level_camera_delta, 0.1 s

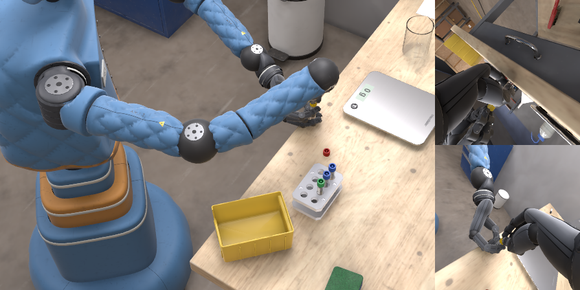R 137 1317 1174, 0 100 0, 12 0 99, 0, tips 18 45 120, 25 58 124, 6 46 118, -14 43 56. L 150 1379 1180, 95 3 -33, 32 -33 89, 0, tips 27 -50 119, 25 -60 123, 6 -33 82, -13 -48 117. Camera 1409, -6 78 62, 100 7 0

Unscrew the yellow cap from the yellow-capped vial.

R500500500499500500500t500501498i500497498m500511504r500498504 L500501500500500500501t499485491i499513495m500495510r501508494
